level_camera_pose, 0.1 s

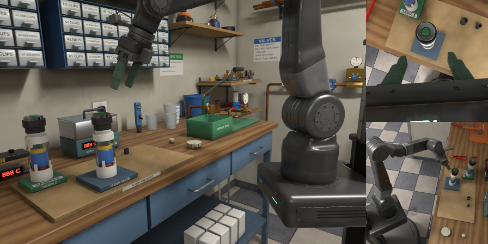R -166 25 688, -44 89 12, 25 0 97, 72. Base. Camera 321, -1 19 98, 100 3 0
R459506422456589512525500597072 B500500500

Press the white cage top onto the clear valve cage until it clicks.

done
